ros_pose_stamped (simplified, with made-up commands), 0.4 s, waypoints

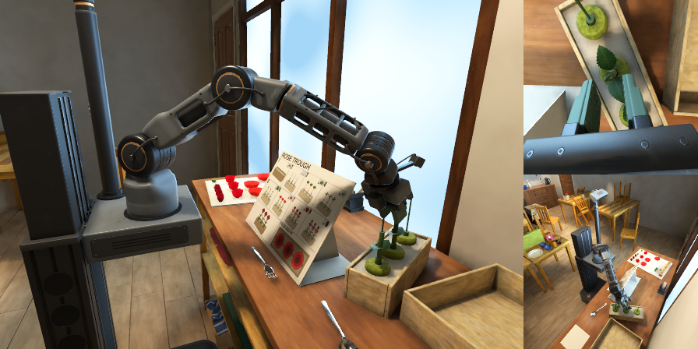R 607 -336 198, 49 10 -86, 19 -98 0, 28. Base. Camera 59 -864 500, 34 89 -28, 93 -36 0
pose: {position: {x: 0.6074, y: -0.3364, z: 0.1978}, orientation: {x: -0.961, y: -0.092, z: -0.259, w: 0.026}}
gripper: {position: 0.0284}
base: {forward: 0.0000, left: 0.0000, turn_left: 0.000}

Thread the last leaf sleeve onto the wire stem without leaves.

pose: {position: {x: 0.5865, y: -0.3071, z: 0.2718}, orientation: {x: -0.959, y: -0.117, z: -0.257, w: 0.032}}
base: {forward: 0.0002, left: 0.0000, turn_left: 0.000}
